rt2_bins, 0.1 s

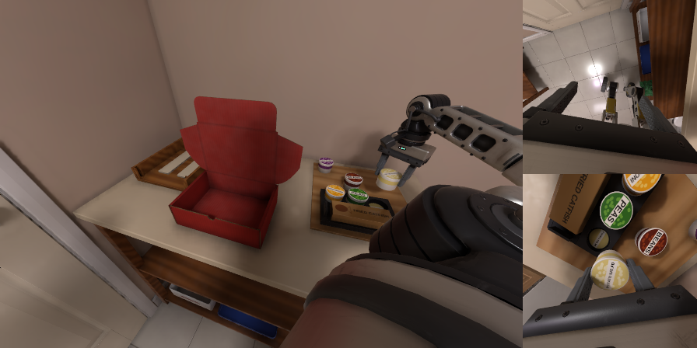R 139 -653 118, 0 -1 -100, 98 -20 0, 59. L 360 201 182, 0 0 -100, 0 -100 0, 110. Base. Head -44 36. Camera 103 -61 445, 58 -56 -59, -69 -72 0

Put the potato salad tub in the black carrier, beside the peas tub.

0 124 139 126 128 128 128 124 128 128 128 128 128 128 0 128 128 128 128 128
